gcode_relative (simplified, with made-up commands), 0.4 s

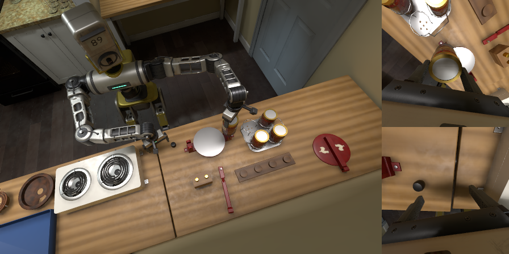R 387 113 76, 0 0 -100, 34 -94 0, 110. L 407 518 232, 0 0 -100, 64 -77 0, 73. Base. Camera 796 304 1030, -45 1 -89, 21 97 -9

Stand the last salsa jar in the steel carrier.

T2 G91 G1 X-12.7 Y89.0 Z0.9 A-0.2 B-0.1 C17.8 S60.2
